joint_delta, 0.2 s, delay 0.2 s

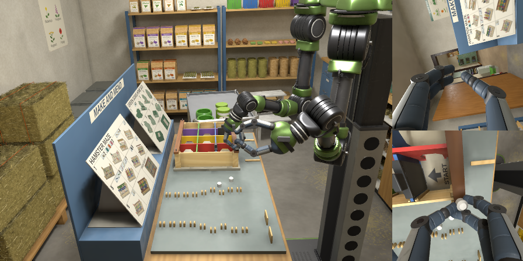R joints -29 -5 115 -18 -80 -151, 429 -59 1000, -8 -1 -100, -100 4 8, 0, tips 0 -8 141, 12 19 148, -12 -7 138. L joints 60 8 130 40 -99 -57, 478 510 1322, 99 -16 0, 5 33 -94, 12, tips 0 15 145, 12 -14 147, -12 -14 147. Torso joints 781. Base. Camera 581 1334 1710, 2 -91 -40, -100 -1 -4

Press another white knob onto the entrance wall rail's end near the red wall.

R500499500500500500507t500494500i500505499m500506501 L500500500500500500501t500499500i500500500m500500500 B500500500
